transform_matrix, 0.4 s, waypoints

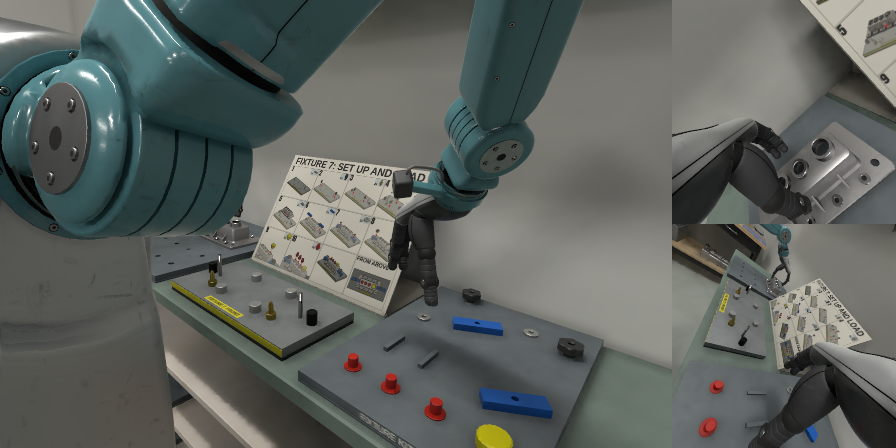R 400 -301 155, 0 0 -100, 73 68 0, 96, tips 15 -12 123, 21 106 124, 4 106 125. L 696 362 86, 0 0 -100, -98 20 0, 67, tips 15 -6 125, 21 -88 126, 4 -88 125. Base. Camera -76 -456 355, 84 49 -25, 51 -86 4
right matrix: -0.678 0.735 -0.002 0.400 0.735 0.678 0.004 -0.301 0.004 0.001 -1.000 0.155; gripper: 0.096; thumb: 0.015 -0.012 0.123; index: 0.021 0.106 0.124; middle: 0.004 0.106 0.125
left matrix: -0.198 -0.980 -0.001 0.696 -0.980 0.198 -0.002 0.362 0.002 0.001 -1.000 0.086; gripper: 0.067; thumb: 0.015 -0.006 0.125; index: 0.021 -0.088 0.126; middle: 0.004 -0.088 0.125
base: 0.000 0.000 0.000

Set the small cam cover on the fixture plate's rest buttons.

left matrix: -0.198 -0.980 0.000 0.696 -0.980 0.198 -0.003 0.361 0.003 0.000 -1.000 0.064
